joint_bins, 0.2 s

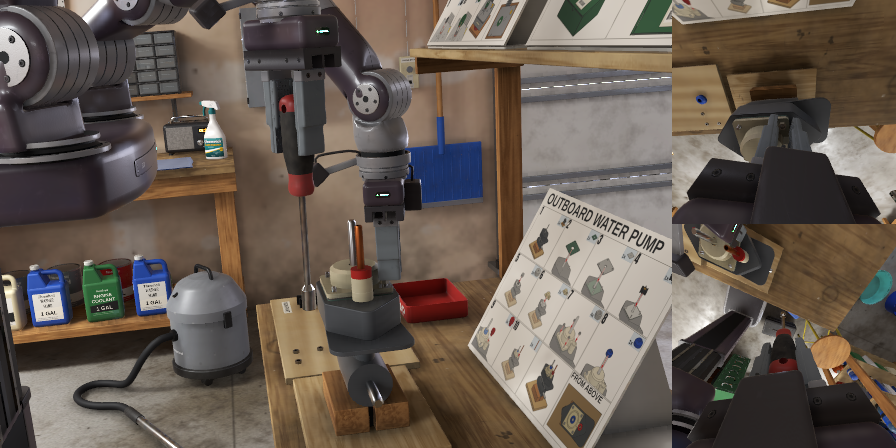R joints 23 -2 24 115 0 44 -58, 330 -307 432, -1 0 -100, 58 -82 -1, 32. L joints -40 60 10 68 0 42 25, 452 -134 235, 0 0 -100, -25 -97 0, 19. Torso joints 994. Base. Camera 267 -1110 533, 12 97 -23, 99 -14 -7

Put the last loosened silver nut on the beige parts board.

128 128 128 128 128 128 128 62 128 131 128 126 128 127 128 51 128 128 128 128
